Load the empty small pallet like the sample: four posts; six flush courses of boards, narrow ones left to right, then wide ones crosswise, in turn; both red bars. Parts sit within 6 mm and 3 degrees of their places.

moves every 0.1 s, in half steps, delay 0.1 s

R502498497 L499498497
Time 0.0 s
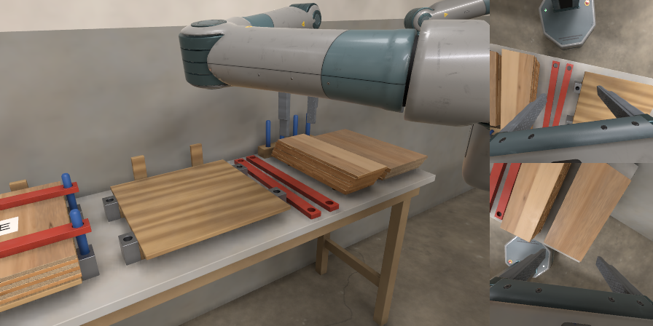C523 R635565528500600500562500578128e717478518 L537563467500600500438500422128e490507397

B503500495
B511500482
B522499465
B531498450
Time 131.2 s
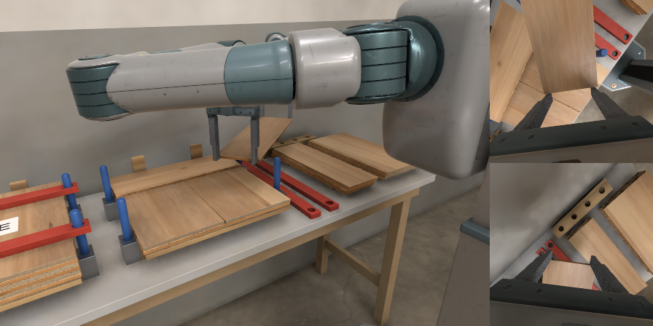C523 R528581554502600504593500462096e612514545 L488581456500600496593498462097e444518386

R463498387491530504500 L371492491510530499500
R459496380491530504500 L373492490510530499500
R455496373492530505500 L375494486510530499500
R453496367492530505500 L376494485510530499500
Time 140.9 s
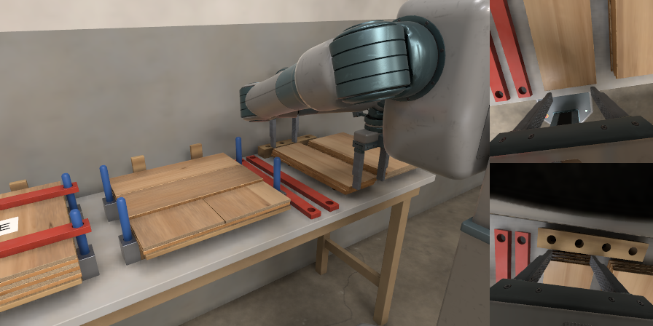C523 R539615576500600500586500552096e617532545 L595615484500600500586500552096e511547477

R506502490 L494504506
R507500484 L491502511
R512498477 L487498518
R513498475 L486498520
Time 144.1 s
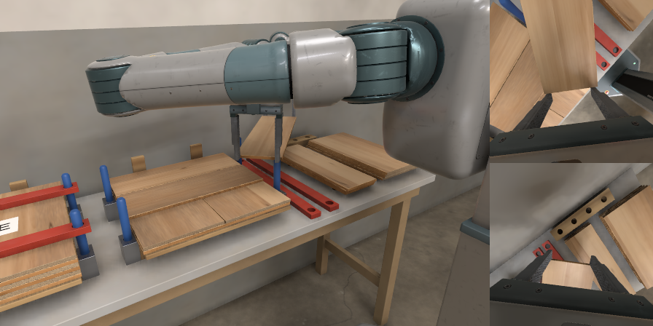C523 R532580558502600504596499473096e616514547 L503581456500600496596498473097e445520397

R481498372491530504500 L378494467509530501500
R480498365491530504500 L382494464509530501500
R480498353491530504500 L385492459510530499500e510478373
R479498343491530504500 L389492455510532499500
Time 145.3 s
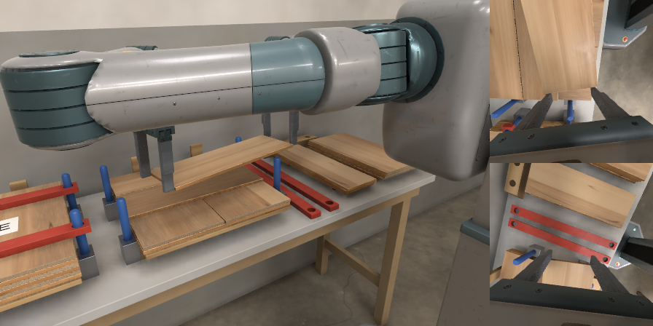C523 R527581491504600503565500424096e595517536 L446581422498600497565499424097e454513339

R476494348492520509500 L463496448506522494500
R476494360492520509500 L472496453506520494500
R478494384492516509500 L484496465506516494500
R479494411493512508500 L497496477504512493500
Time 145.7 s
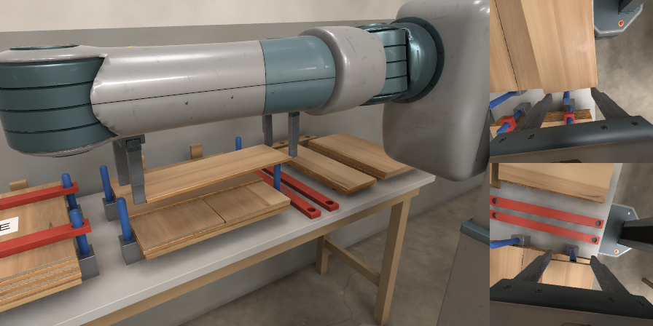C523 R525581470504600503555500416096e584518527 L437581411497600498555500417097e459510330

R481494442 L509496493504508493500
hold
hold
hold
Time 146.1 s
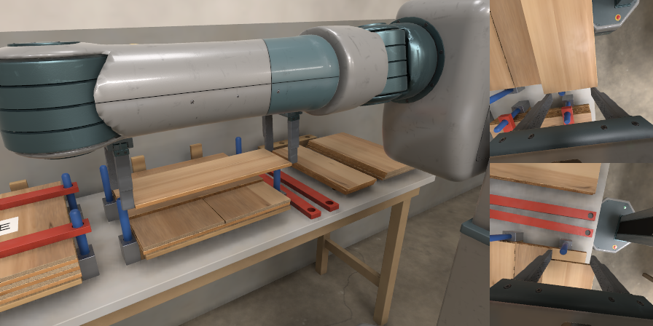C523 R525581465504600502553500415096e581518524 L435581409497600498553500415097e460510328

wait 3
R486506485 L523510516
R486522485 L523526516
R488548486495502509500 L521552515
R488570488e507560497 L520574514
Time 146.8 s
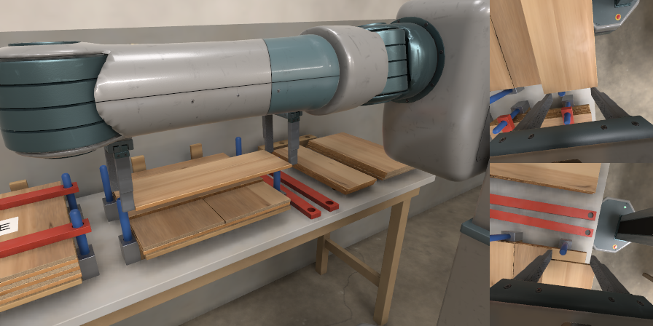C523 R525584464504600502552500415096e581520524 L435584409497600498553499415097e460510329

R490584489 L518588513
R492588490 L517588510
R493572491 L517572510505502496500
R493552491 L515552509
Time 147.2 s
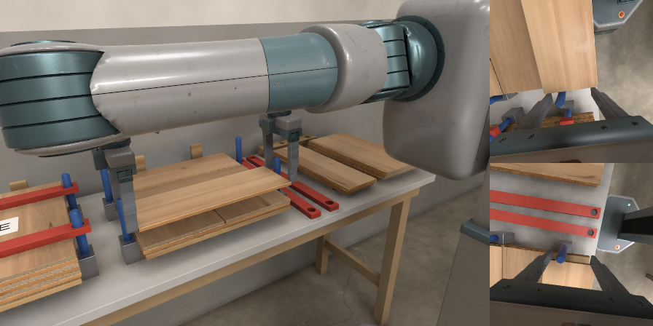C523 R525599464504600501552499415096e583531524 L435599409498600498552499415097e459511331

R491528495 L513532513
R488516500 L511518516
R487508499 L510510518
R488504497 L510506515
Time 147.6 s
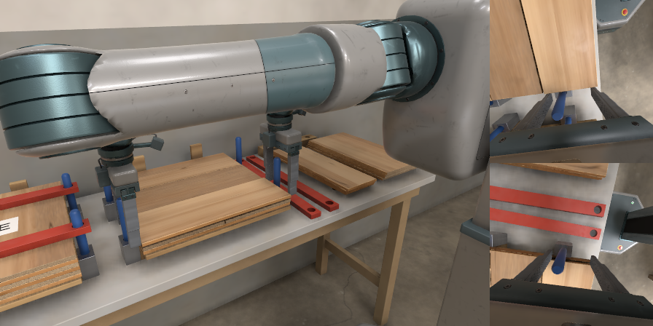C523 R525605465503600501552500415096e584534524 L434605410498600499552500415097e458512333

R490500494
hold
L515496509
hold
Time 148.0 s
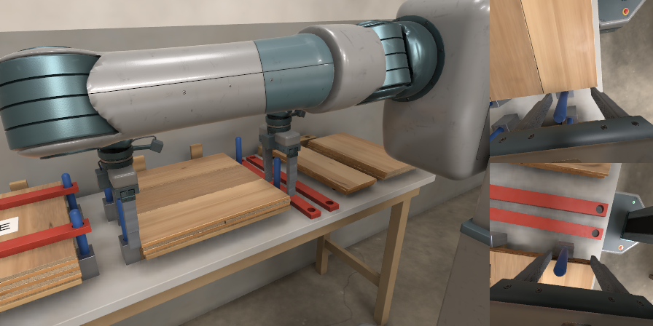C523 R525606465503600501552500415096e584534524 L434606410498600499552500415097e457512333

hold
R504494500 L505496503
R513490505 L495490497
R515464506 L491464495
R513436505 L491434495
R506400501499500502500 L498400499
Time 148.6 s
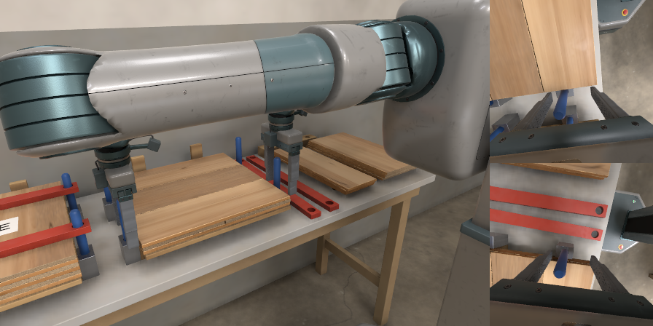C523 R526603466501600500552500414096e586531527 L433603410499600500552500414096e458511332

R506382506 L503382502
R513390529 L516390524
R528414559500498500500 L530412551498498499500
R542450590 L548448580498496499500
